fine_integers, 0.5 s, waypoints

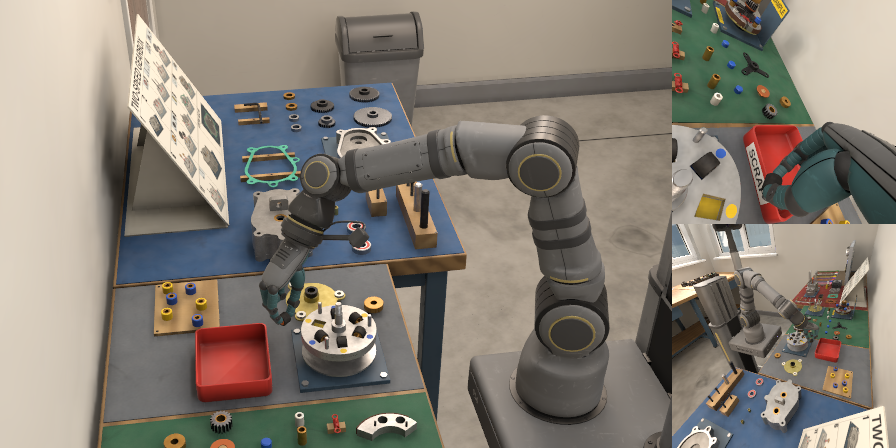R 475 -82 84, -1 0 -100, 82 57 -1, 2, tips 13 29 104, 14 51 105, 5 37 54. Base. Camera 547 993 979, -12 -82 -56, -99 15 -1
47532,-8224,8356,-14587,-27710,90,231,1298,2916,10422,1358,5093,10508,519,3721,5415,0,0,0

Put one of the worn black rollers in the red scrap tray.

55828,-8421,2664,-19710,-24394,-20,0,1381,4005,10064,1500,4084,10160,518,3796,5288,-12,7,-2
